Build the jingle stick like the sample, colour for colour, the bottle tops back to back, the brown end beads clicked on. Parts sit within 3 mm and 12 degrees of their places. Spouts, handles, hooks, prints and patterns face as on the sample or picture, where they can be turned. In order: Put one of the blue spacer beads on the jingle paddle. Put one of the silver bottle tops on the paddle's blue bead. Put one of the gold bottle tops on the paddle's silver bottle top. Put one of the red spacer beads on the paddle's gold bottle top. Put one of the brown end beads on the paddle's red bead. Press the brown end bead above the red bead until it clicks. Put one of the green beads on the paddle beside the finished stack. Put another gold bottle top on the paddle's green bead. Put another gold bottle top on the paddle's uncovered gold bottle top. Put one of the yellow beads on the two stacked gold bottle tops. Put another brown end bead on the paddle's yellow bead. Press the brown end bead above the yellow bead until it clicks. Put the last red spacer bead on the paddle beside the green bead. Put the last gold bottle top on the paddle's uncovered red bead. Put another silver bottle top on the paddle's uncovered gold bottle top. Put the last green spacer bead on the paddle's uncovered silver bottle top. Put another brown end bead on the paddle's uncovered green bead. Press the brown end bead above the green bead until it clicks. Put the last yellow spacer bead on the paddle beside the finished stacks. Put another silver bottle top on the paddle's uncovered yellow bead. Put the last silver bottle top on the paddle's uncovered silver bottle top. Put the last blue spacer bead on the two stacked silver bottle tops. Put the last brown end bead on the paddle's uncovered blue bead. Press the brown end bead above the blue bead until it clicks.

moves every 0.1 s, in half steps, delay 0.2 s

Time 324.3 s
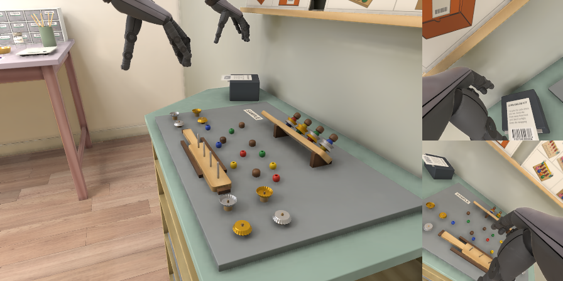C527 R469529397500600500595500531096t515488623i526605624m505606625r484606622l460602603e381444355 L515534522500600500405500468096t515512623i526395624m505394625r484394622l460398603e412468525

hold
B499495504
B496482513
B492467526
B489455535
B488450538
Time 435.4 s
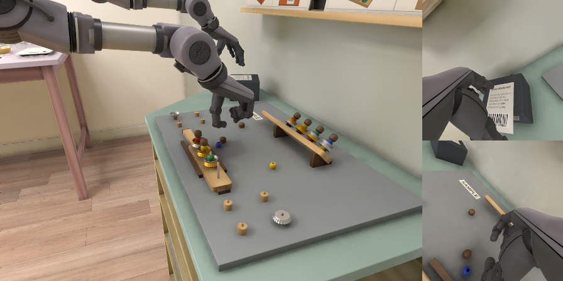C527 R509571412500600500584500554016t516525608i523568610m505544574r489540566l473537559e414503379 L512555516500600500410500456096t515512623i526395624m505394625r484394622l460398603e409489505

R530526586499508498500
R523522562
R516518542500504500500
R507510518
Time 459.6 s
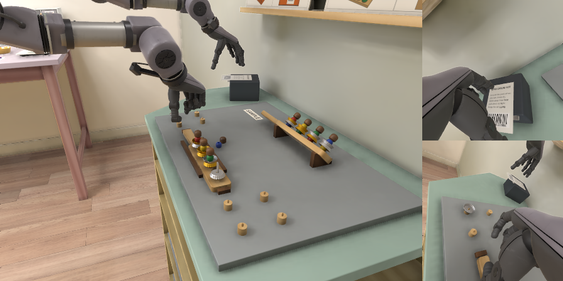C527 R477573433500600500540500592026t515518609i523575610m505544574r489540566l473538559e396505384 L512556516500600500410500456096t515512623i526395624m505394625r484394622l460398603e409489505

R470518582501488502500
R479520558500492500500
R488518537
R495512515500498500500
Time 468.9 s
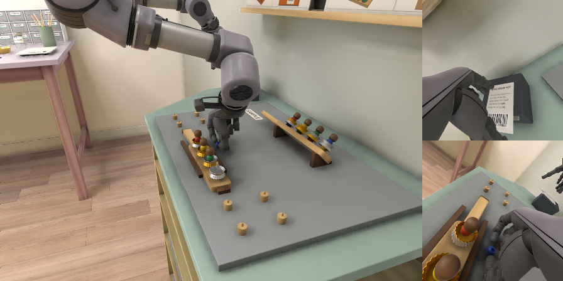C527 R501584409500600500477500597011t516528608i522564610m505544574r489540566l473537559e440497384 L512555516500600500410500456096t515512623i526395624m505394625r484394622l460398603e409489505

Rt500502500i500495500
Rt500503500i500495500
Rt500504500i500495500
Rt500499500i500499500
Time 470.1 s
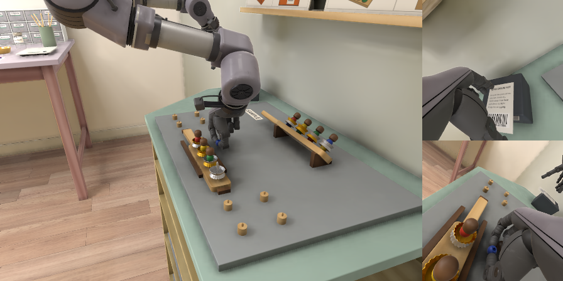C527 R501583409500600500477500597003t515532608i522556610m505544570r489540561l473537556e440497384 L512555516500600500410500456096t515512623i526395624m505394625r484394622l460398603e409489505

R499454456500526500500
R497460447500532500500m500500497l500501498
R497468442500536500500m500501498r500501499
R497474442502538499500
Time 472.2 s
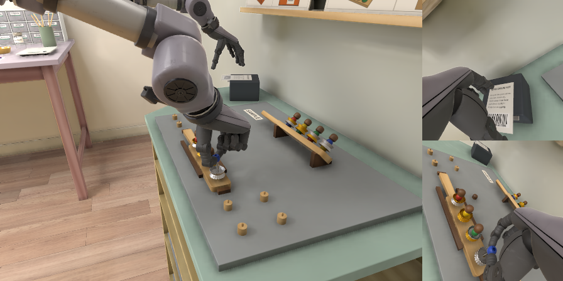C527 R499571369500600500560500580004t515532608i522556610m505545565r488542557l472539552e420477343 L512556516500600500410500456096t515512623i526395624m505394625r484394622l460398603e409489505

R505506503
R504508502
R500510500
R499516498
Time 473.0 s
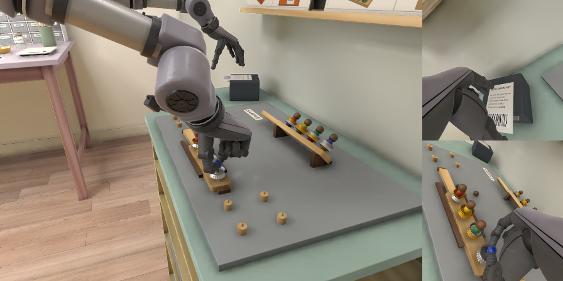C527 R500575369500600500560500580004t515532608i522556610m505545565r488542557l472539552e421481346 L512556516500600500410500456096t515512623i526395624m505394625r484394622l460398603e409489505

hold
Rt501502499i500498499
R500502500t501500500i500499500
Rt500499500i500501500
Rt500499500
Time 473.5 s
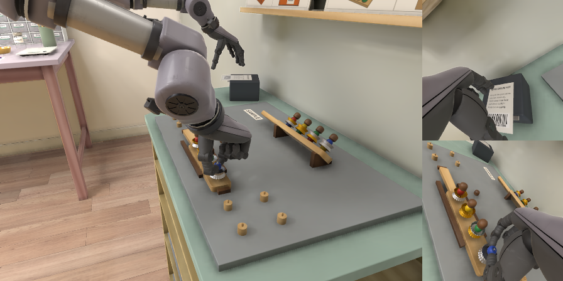C527 R500576369500600500560500580004t515531608i522556610m505545565r488542557l472539552e421481347 L512555516500600500410500456096t515512623i526395624m505394625r484394622l460398603e409489505

Rt500499500i500502500
R499498498t500499500
R500490500t500495500i501506499
R501478502t500492500i501511499m500499505r500499504l500499504
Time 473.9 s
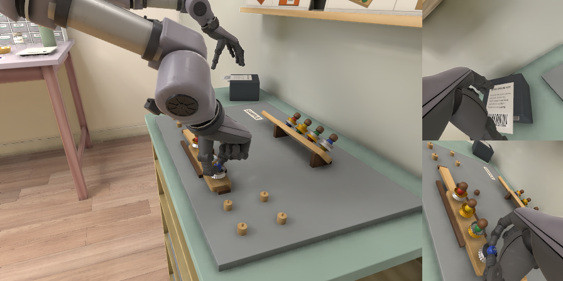C527 R500576369500600500560500580006t515530608i522558610m505545565r488542557l472539552e421481347 L512556516500600500410500456096t515512623i526395624m505394625r484394622l460398603e409489505

R501458510t500494500i501509500m500500506r500499505l500499505
R503446524500498500500t500498500m500500506r500499506l500498505
R504456560500496500500t500502500i500501500m500500505r500499505l500499504
R509476593500494500500
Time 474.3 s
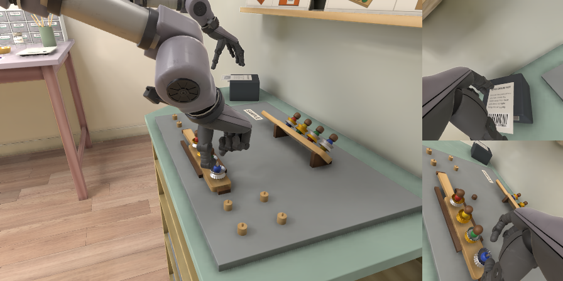C527 R500570370500600500560500580018t515523608i523567610m505544569r489541561l473538556e421478344 L512555516500600500410500456096t515512623i526395624m505394625r484394622l460398603e409489505

R511502613500494500500m500499503l500500502
R511518610500494500500r500500501
R510528608500494500500m500500501
R510530606502494499500
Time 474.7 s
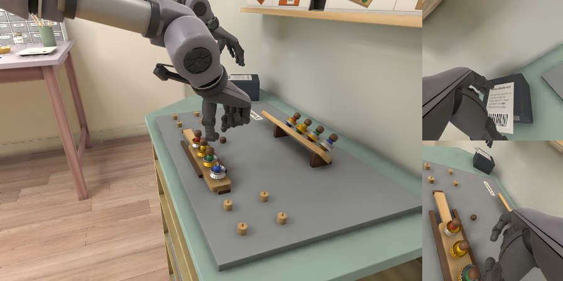C527 R502567389500600499557501582015t515525608i523568610m505543574r489540565l473537559e419483348 L512555516500600500410500456096t515512623i526395624m505394625r484394622l460398603e409489505

R509538596
R509542580500496500500
R504542550
R502534527
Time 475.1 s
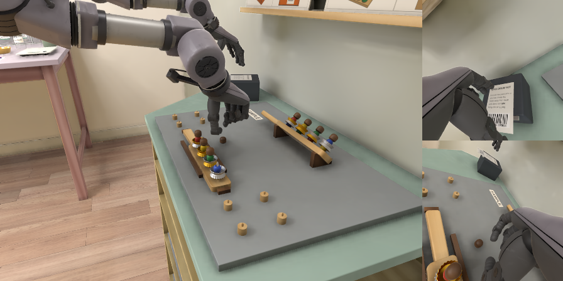C527 R504574410500600500554500584015t516525608i523568609m505543574r489540566l473537559e418498368 L512555516500600500410500456096t515512623i526395624m505394625r484394622l460398603e409489505

R499522508
hold
hold
hold
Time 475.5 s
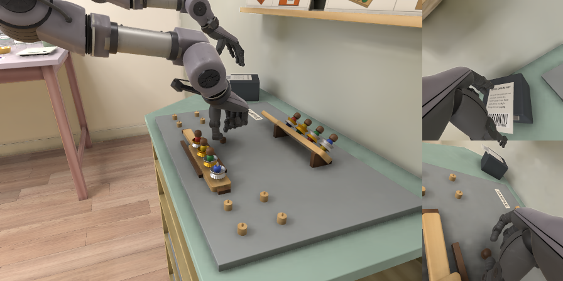C527 R504580415500600500553500585015t516525608i523568609m505544574r489540566l473537559e420502378 L512556516500600500410500456096t515512623i526395624m505394625r484394622l460398603e409489505

R500514500t500503500i500497500
R500528500t500504500i500495500
R498528501t500504500
R500516500i500495500
Rt500502500i500495500
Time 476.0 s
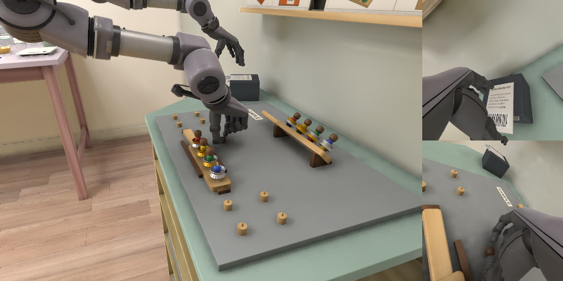C527 R504583415500600500553500585011t516528608i522564610m505544574r489540566l473537559e421502380 L512555516500600500410500456096t515512623i526395624m505394625r484394622l460398603e409489505

R500502500t500502500i500495500
Rt500503500i500495500
Rt500499499i500499499
Rt501502498i500498498m500500498r500500498l500500499
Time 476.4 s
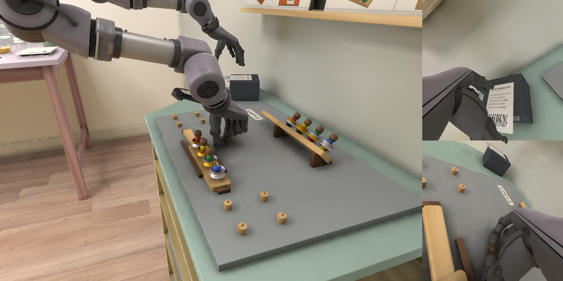C527 R504585415500600500553500585006t516530609i522559610m505544574r489540566l473537559e421503381 L512555516500600500410500456096t515512623i526395624m505394625r484394622l460398603e409489505

Ri500498498m500500497r500500497l500500497
R500498500t501505499i500496499m500500497
R500494500m500500497r500500497
R500486500t500504499m500500497r500500497l500500498
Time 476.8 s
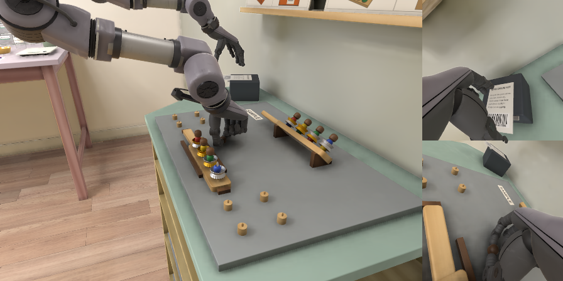C527 R504585415500600500553500585005t516531608i522558609m505544572r489540564l473537558e421503381 L512556516500600500410500456096t515512623i526395624m505394625r484394622l460398603e409489505

R500478497i500496498m500500497l500500498
R501464492500502500500m500500497r500500497l500500498
R499452477500508500500m500500497r500501498l500501498
R496450453500520500500t501504499i500496498m500500497r500501498
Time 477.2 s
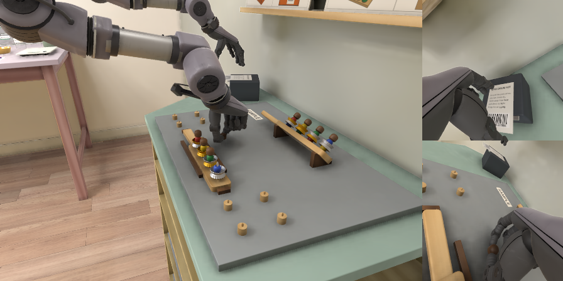C527 R504581415500600500553500585004t515531608i522558610m505544569r489540561l473537555e420502379 L512555516500600500410500456096t515512623i526395624m505394625r484394622l460398603e409489505

R492454430500530500500
R489464417500536500500m500501498r500501499l500501499
R490476416500536500500
R490482413500538500500
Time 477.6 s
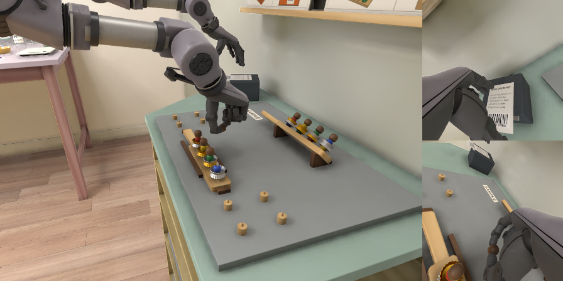C527 R503571404500600500566500575004t515531608i522558609m505544565r488541558l473538553e415498367 L512556516500600500410500456096t515512623i526395624m505394625r484394622l460398603e409489505

R492486414502536499500
R490488416502536499500
R490492416500536500500
R490500419500536500500
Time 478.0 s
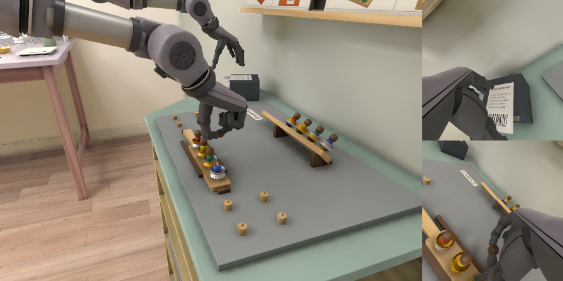C527 R501568387500600500583500556005t515531608i522558609m505545564r488542558l473539553e410489353 L512555516500600500410500456096t515512623i526395624m505394625r484394622l460398603e409489505

R492510427500532500500
R493522450500524500500
R496526471499514498500
R499520490
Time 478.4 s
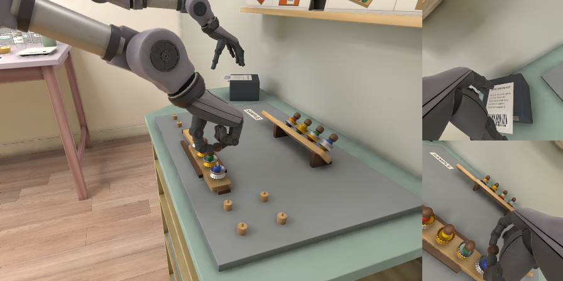C527 R499568371500600500594500535005t515531608i522558609m505545564r488542558l473539553e407482345 L512556516500600500410500456096t515512623i526395624m505394625r484394622l460398603e409489505

hold
hold
R500500500
hold
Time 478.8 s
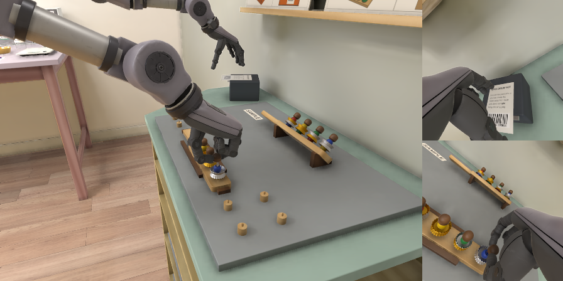C527 R499571368501600500595499531005t515531608i522558609m505545564r488542558l473539553e407484347 L512555516500600500410500456096t515512623i526395624m505394625r484394622l460398603e409489505

R500502503
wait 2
R502502499
R504504499
R506508500
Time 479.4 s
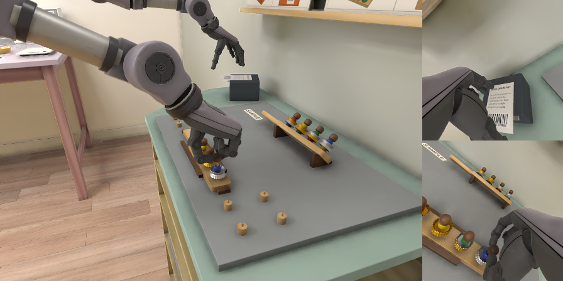C527 R499572369501600500595499531005t515531608i522558609m505545564r488542558l473539553e406484347 L512555516500600500410500456096t515512623i526395624m505394625r484394622l460398603e409489505

R503510500
R497510500
hold
hold
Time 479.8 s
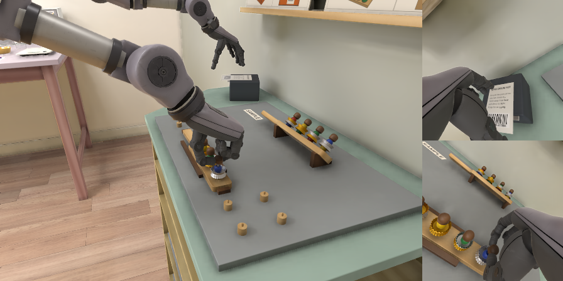C527 R500573369501600500595499531005t515531608i522558609m505545564r488542558l473539553e407485348 L512555516500600500410500456096t515512623i526395624m505394625r484394622l460398603e409489505

R500500500
hold
Rt501503499
Rt500501500i500499500
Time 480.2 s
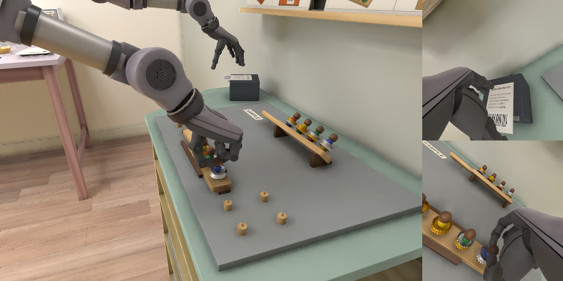C527 R500574369501600500595499531005t515531608i522558609m505545564r488542558l473539553e407486349 L512555516500600500410500456096t515512623i526395624m505394625r484394622l460398603e409489505

R500502500t500499500i500501500
hold
Rt500499500i500501500
Rt500499500i500501500
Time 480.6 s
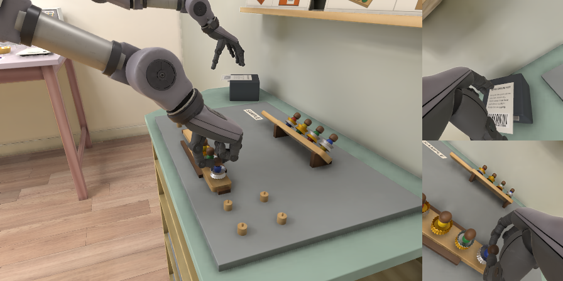C527 R500574369501600500595499531006t515531608i522558610m505545564r488542558l473539553e407486349 L512555516500600500410500456096t515512623i526395624m505394625r484394622l460398603e409489505

Rt500497500i500503500
Rt500493500i501509500m500499503r500499502l500499502
Rt501494500m500499505r500499505l500499504
Rt501497500m500500506r500499506l500499505
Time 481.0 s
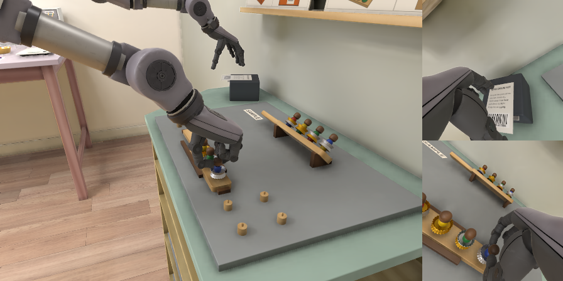C527 R500574369501600500595499531008t515529608i522560610m505545564r488542558l473539553e407486349 L512556516500600500410500456096t515512623i526395624m505394625r484394622l460398603e409489505

R498498501m500500506r500499505l500499504
R494498511500500503500t500501500m500500505r500499503l500500503
R486498517r500499502
R482502513l500500501
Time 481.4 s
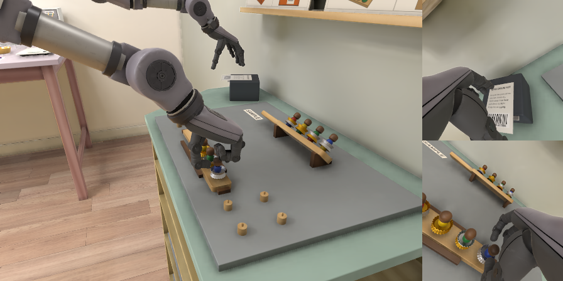C527 R499574369501600500595499531017t516524608i523568610m505544571r489541564l473538558e407486349 L512555516500600500410500456096t515512623i526395624m505394625r484394622l460398603e409489505

R480508501r500500501
R485512498
R490516498
R490522498m500500501
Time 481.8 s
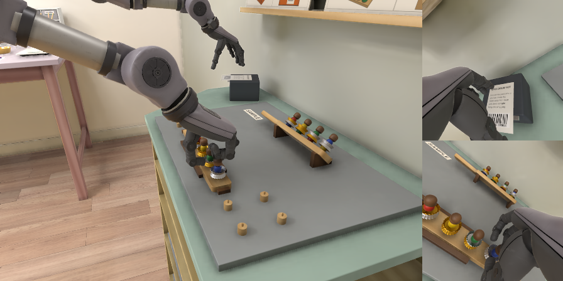C527 R496574371499600500595501531016t516525608i523568610m505544574r489540566l473538559e404486349 L512556516500600500410500456096t515512623i526395624m505394625r484394622l460398603e409489505

R486528496
R482532495
R478538493m500499506
R475540493m500499507
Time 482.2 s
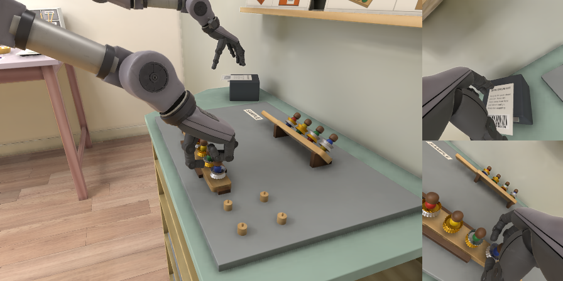C527 R496575371501600500595499532016t516525608i523568610m505544570r489540566l473538559e403487350 L512555516500600500410500456096t515512623i526395624m505394625r484394622l460398603e409489505

R471540491m500500506
hold
Rm500500507
Rm500499509
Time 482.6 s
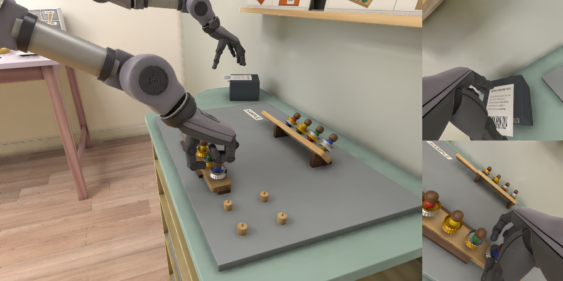C527 R497576371503600500595497532016t516525608i523568610m505544568r489540566l473538559e403488351 L513555516500600500410500456096t515512623i526395624m505394625r484394622l460398603e409489505

Rm500499510
Rm500499511
R476526494t500496500i500504500m500499512
R485502498t500493500i501507500m500499512
R484480503t500490502i501510502m500500512
